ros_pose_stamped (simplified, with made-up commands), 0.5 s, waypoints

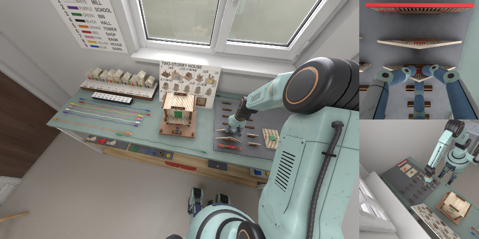R 465 -20 791, 0 0 -100, 47 88 0, 14, tips 0 -15 147, 13 8 147, -13 8 147. Base. Camera 43 224 1478, 53 11 -84, 21 -98 0
pose: {position: {x: 0.4654, y: -0.0205, z: 0.7905}, orientation: {x: -0.241, y: -0.970, z: 0.002, w: 0.001}}
gripper: {position: 0.0142}
thumb: {thumb_x: 0.0000, thumb_y: -0.0149, thumb_z: 0.1465}
index: {index_x: 0.0127, index_y: 0.0075, index_z: 0.1470}
middle: {middle_x: -0.0135, middle_y: 0.0079, middle_z: 0.1466}
base: {forward: 0.0000, left: 0.0000, turn_left: 0.000}

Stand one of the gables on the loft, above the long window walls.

pose: {position: {x: 0.4653, y: -0.0205, z: 0.7907}, orientation: {x: -0.245, y: -0.969, z: -0.002, w: 0.003}}
gripper: {position: 0.0000}
thumb: {thumb_x: 0.0000, thumb_y: -0.0057, thumb_z: 0.1468}
index: {index_x: 0.0048, index_y: 0.0030, index_z: 0.1463}
middle: {middle_x: -0.0106, middle_y: 0.0062, middle_z: 0.1467}
base: {forward: 0.0001, left: -0.0002, turn_left: 0.000}
